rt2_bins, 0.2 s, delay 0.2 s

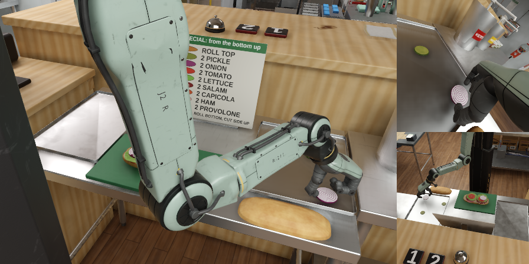R 590 -122 19, 1 0 -100, 84 -54 1, 37, tips 20 17 137, 20 94 138, 8 53 89, -13 49 79. Base. Camera -117 -299 609, 61 58 -54, 70 -71 4

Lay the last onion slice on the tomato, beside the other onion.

0 128 128 128 128 128 128 174 128 128 128 128 128 128 128 128 128 128 128 128 128 128 128
